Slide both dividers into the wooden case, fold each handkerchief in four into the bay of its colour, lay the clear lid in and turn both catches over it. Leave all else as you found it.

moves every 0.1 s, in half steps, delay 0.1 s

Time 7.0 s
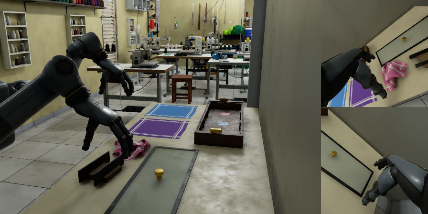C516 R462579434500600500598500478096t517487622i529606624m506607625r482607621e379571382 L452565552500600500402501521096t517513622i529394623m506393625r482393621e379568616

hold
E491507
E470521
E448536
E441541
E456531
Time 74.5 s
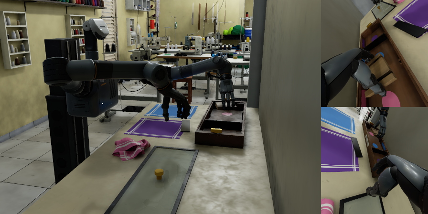C516 R512595555500600500581500558056t517511623i527583625m506583624r484583621e409539514 L586605647507600500501500600093t517509623i528400624m506399624r483400621e508575708

L477500471498466499500
L477500471499464498500
L477498471500466500500
L478498469500466500500
L479500471500464500500
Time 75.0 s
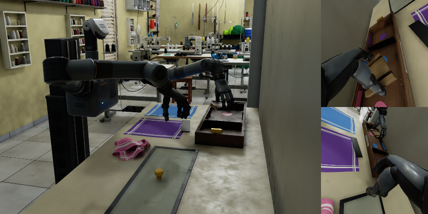C516 R512595555500600500581500558056t517511623i527583625m506583624r484583621e409539514 L580604640507600502472500596093t517509623i528400624m506399624r483400621e505578716

L477500471498466501500
L477498471498466499500
L477498471499466498500
L479498471500466500500
L478498469500464500500
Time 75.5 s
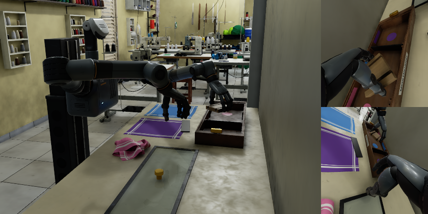C516 R512595555500600500581500558056t517511623i527583625m506583624r484583621e409539514 L575604632507600504442501581093t517509623i528400624m506399624r483400621e504580717

L479498471500464500500
L477498471498466499500
L477498471499466498500
L477498471500464500500e511500474
L478498469500464500500t501487503i500511502m499502501r499503501e512498469
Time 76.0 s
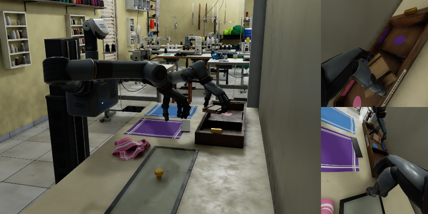C516 R512595555500600500581500558056t517511623i527583625m506583624r484583621e409539514 L569604624505600505418501557093t517509623i528400624m506399624r483400621e506582712

L476498470500466500500
L477498471500466500500
L479498473500464500500
L479498471500466500500i500510502r499502500
L479498471500466500500
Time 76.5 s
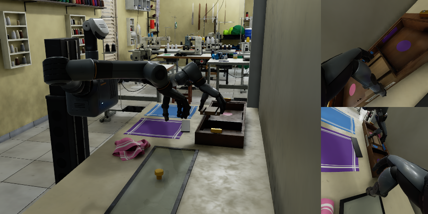C516 R512595555500600500581500558056t517511623i527583625m506583624r484583621e409539514 L562604615502600506403501524094t517510623i528400624m506399625r483400621e509582701

L479498471501466498500
L477498471501466498500
L477498471500466500500
L482498476500470500500
L485498479500474500500t501487503i500511502m499502500r499503501e502494458
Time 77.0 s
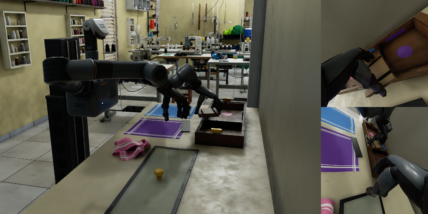C516 R512595555500600500581500558056t517511623i527583625m506583624r484583621e409539514 L557604608501600507400501494094t517510623i528400624m506399625r483400621e510583687

L488500487500482500500e502494470
L491498492500488500500e500496485
L494498493500492500500i500510502m499501500r499502500
L496498493500492500500i500510502m499501500r499501500
hold
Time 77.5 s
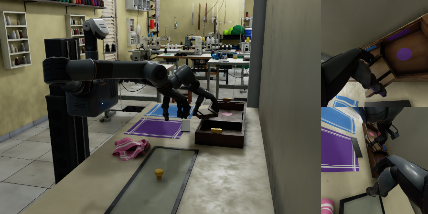C516 R512595555500600500581500558056t517511623i527583625m506583624r484583621e409539514 L554604605500600507402501480094t517510623i528400624m506399625r483400621e510582681

Li500511502m499502500r499502500
Li500511502m499502500r499502501
Li500511502m499502500r499503501
Li500511502m499501500r499503501
Li500511502m499501500r499501500 B500500495
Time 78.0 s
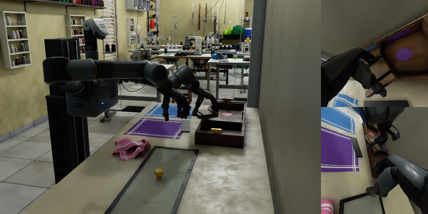C516 R512595555500600500581500558056t517511623i527583625m506583624r484583621e409539514 L554604605499600507402501478094t517510623i528400624m506399625r483400622e510582681

Li500511502m499501500r499501500 B500500487
Li500511502m499502500r499501500 B500500476
L497498497i500511502m499502500r499502500 B500500466
R497500497 Li500511502m499502500r499502500 B500500457
Li500511502m499501500r499502500 B500500450
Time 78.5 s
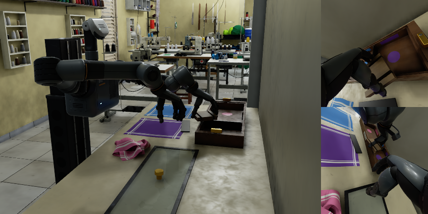C516 R504595545500600500586500550056t517511623i527583625m506583624r484583621e397539514 L550604590500600507401501488094t517510623i528400624m506399625r483400621e513582670

L499500498i500511502m499501500r499502501 B500500443
Li500511502m499502500r499503501 B500500437
Lt500487503i501511502m499502500r499502501 B500500431
R497498499 L497498499i501511502m499502500r499501500 B500500427
Li501510502m499501500r499501500 B500500423
